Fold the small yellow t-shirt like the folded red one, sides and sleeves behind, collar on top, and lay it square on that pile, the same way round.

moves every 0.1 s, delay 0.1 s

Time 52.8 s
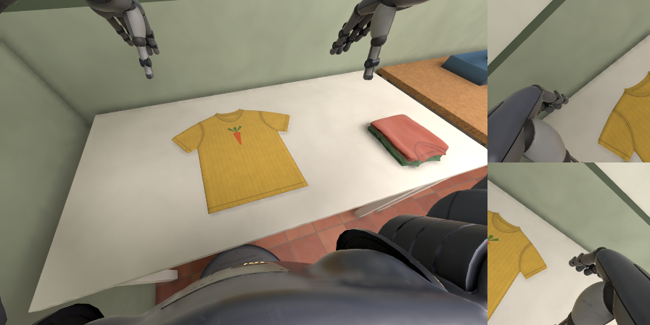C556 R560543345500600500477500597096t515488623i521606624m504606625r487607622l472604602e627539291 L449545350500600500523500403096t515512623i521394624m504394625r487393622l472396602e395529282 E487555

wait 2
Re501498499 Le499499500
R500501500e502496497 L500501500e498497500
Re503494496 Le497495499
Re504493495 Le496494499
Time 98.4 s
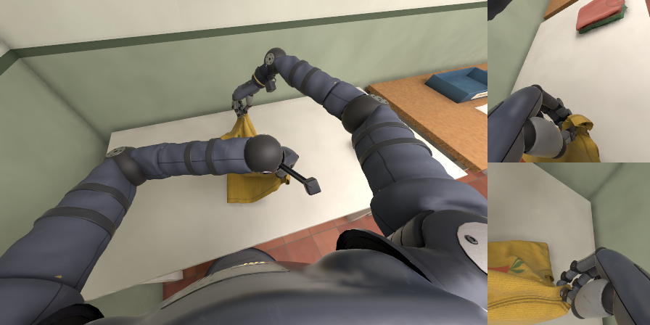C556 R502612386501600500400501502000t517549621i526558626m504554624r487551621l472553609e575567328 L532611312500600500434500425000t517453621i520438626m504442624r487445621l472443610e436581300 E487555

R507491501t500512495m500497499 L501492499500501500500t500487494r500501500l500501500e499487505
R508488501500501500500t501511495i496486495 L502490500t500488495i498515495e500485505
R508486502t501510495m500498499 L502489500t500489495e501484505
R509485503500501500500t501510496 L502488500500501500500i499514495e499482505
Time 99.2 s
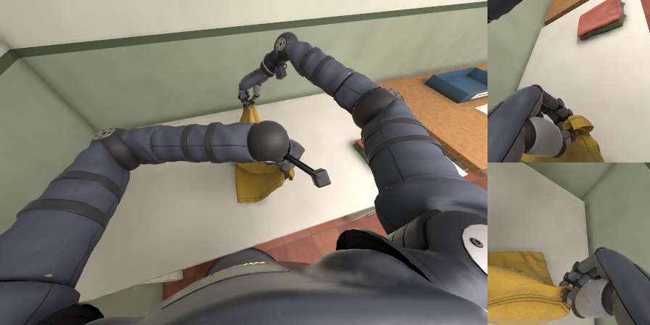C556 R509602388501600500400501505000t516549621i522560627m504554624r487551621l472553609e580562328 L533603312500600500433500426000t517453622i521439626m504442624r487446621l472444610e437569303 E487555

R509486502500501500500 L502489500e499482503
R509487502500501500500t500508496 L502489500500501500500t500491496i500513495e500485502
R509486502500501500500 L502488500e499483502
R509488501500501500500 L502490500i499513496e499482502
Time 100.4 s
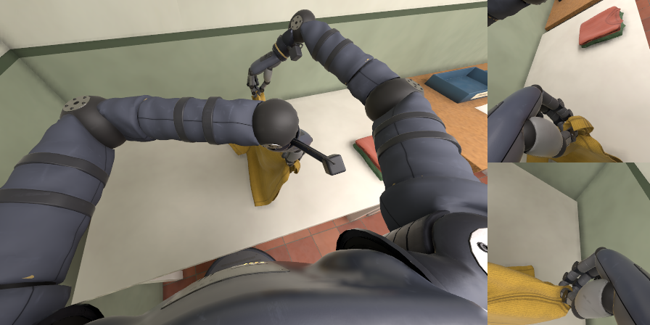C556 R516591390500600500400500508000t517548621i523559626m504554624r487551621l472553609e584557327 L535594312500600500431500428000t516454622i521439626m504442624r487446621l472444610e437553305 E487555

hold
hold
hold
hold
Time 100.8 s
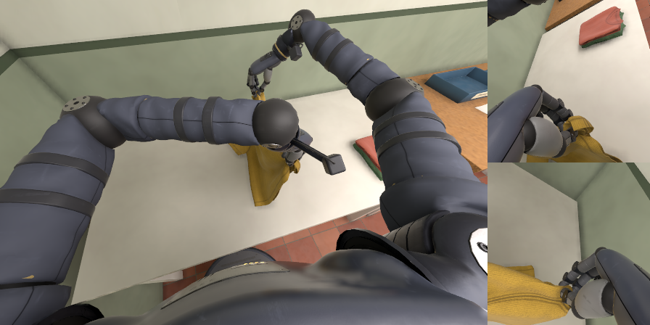C556 R516591390500600500400500508000t517548621i523559626m504554624r487551621l472553609e584557327 L535594312500600500431500428000t516454622i521439626m504442624r487446621l472444610e437553305 E487555

hold
hold
hold
hold
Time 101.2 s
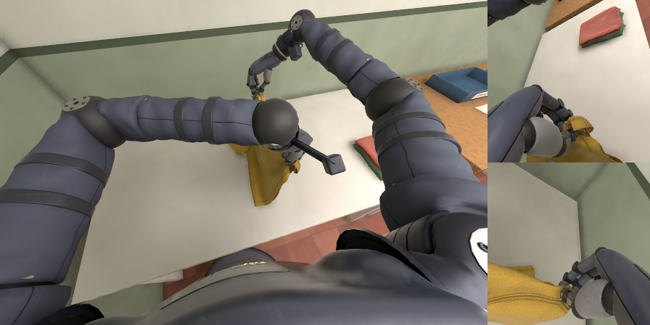C556 R516591390500600500400500508000t517548621i523559626m504554624r487551621l472553609e584557327 L535594312500600500431500428000t516454622i521439626m504442624r487446621l472444610e437553305 E487555

hold
hold
hold
hold
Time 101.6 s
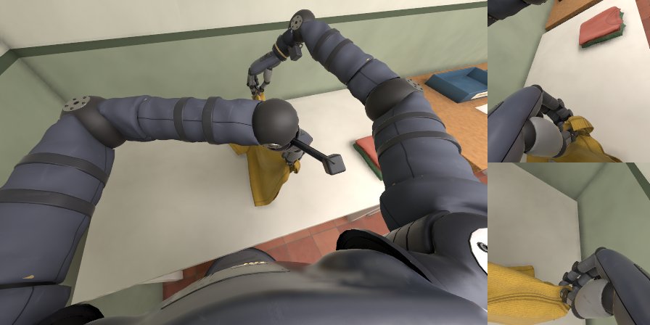C556 R516591390500600500400500508000t517548621i523559626m504554624r487551621l472553609e584557327 L535594312500600500431500428000t516454622i521439626m504442624r487446621l472444610e437553305 E487555

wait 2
R501498500 L500498500e500496501
R502496500e500498501 L500497500e500490500
R503493501 L501495500e499487500
R505491501 L501493500e502484499
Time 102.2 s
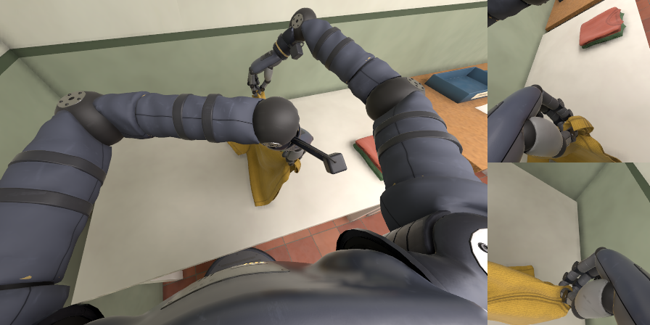C556 R517590390501600500400501508000t517548621i523559626m504554624r487551621l472553609e584556327 L535593313500600500431500428000t516454622i521439626m504442624r487446621l472444610e437551305 E487555

R507486502 L502490500e502482499
R509485502500501500500 L503489499500501500500e502485499
R510482502 L503486500e501484499
R510484501 L503487500e502483498
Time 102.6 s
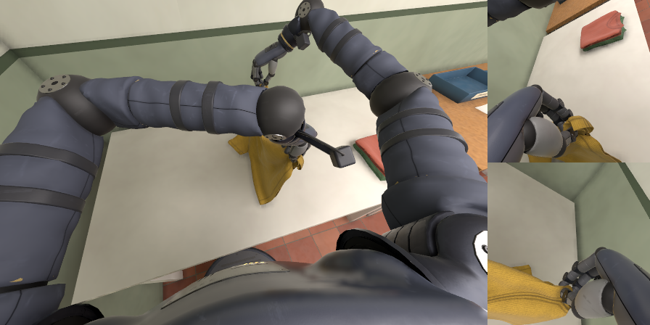C556 R520585391500600500400500509000t517548621i523559626m504554624r487551621l472553609e584554327 L536589313500600500430500428000t516454622i521439626m504442624r487446621l472444610e438544304 E487555

R510483502 L503487500e502484498
R510484503 L503488500500501500500e503483497
R510483502500501500500 L503487501e501483497
R509483502 L502487501e501483496
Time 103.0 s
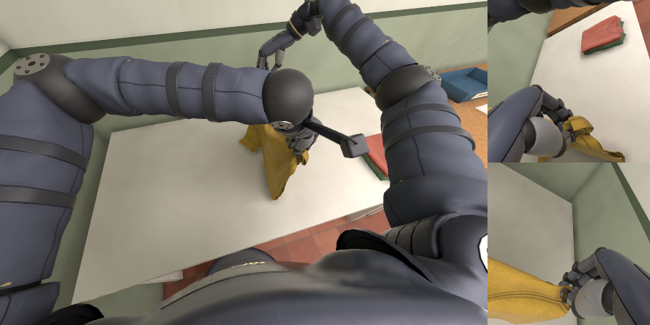C556 R525577392500600500400500509000t517548621i523559626m504554624r487551621l472553609e585550327 L537583313500600500430500429000t516454622i521439626m504442624r487446621l472444610e439537303 E487555

R509482502 L502487500500501500500e501484496
R509483502 L503488500e502485496
R509483502 L503487500e502485496
R510483502 L502487500e502486496
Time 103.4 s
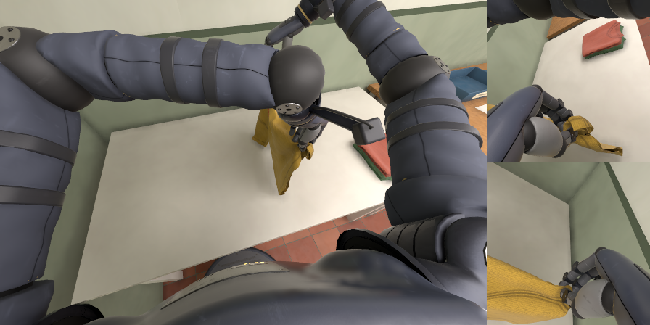C556 R529569393500600500400500510000t517548621i523559626m504554624r487551621l472553609e585546327 L539577313500600500429500430000t516454622i521439626m504442624r487446621l472444610e440529302 E487555

R510483502500501500500 L503487500500501500500e501485495
R509483502 L503488500e502485495
R509484502 L502488500e502486495
R509484502 L502488500500501499500e501485494
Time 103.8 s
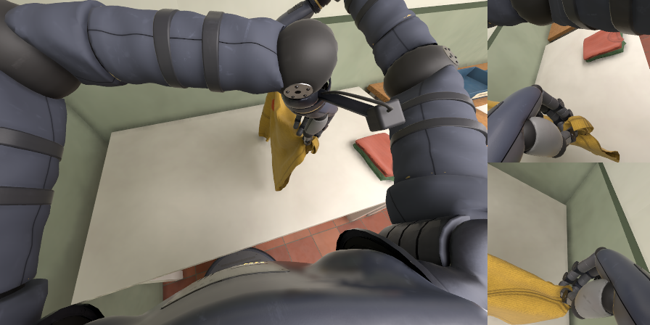C556 R533562394500600500401500511000t517548621i523559626m504554624r487551621l472553609e584542326 L540572313500600500428500430000t516454622i521439626m504442624r487446621l472444610e441523300 E487555

R508486502 L502489500e501487494
R506488501 L502491501e502489495
R504493501 L502494500e502490496
R502496501500501500500 L501497500e502491496
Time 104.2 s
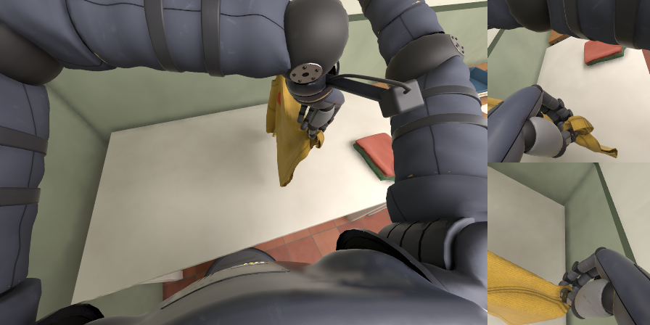C556 R536557395500600500401500511000t517548621i523559626m504554624r487551621l472553609e582538326 L541568314501600500428500431000t516454622i521439626m504442624r487446621l472444610e441517297 E487555

R501498500 L500499500
hold
hold
hold
